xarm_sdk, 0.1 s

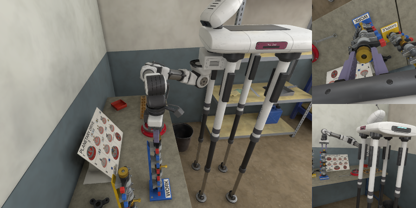R 479 535 385, 0 0 -100, 4 100 0, 31. Base. Camera 434 1014 845, 8 -84 -54, -100 -7 -3
arm.set_servo_cartesian([479.0, 534.8, 384.9, 179.9, 0.1, 177.9])
arm.set_gripper_position(237)
base.move(0.0, 0.0, 0.0)

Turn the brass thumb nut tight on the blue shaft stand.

arm.set_servo_cartesian([479.9, 534.3, 385.0, 179.9, 0.1, 163.9])
arm.set_gripper_position(0)
base.move(-0.2, 0.0, 0.0)
